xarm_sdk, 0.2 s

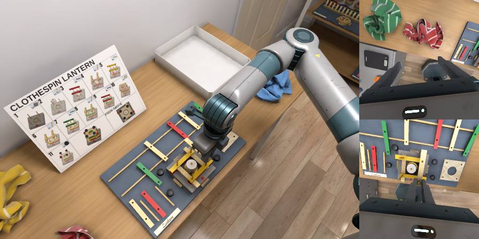R 473 -283 131, 0 0 -100, -38 -92 0, 15. L 677 244 304, 0 0 -100, 0 -100 0, 128. Base. Camera 444 99 898, 18 -52 -83, -93 -37 3
right.set_servo_cartesian([473.4, -282.9, 130.7, -179.8, 0.0, -22.5])
right.set_gripper_position(102)
left.set_servo_cartesian([677.3, 244.2, 304.0, -180.0, 0.1, 0.1])
left.set_gripper_position(850)
base.move(0.0, 0.0, 0.0)

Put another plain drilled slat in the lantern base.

right.set_servo_cartesian([473.5, -283.0, 119.5, -179.8, 0.0, -22.5])
right.set_gripper_position(0)
left.set_servo_cartesian([677.5, 244.2, 303.9, -180.0, 0.1, 0.1])
base.move(0.1, 0.0, 0.0)
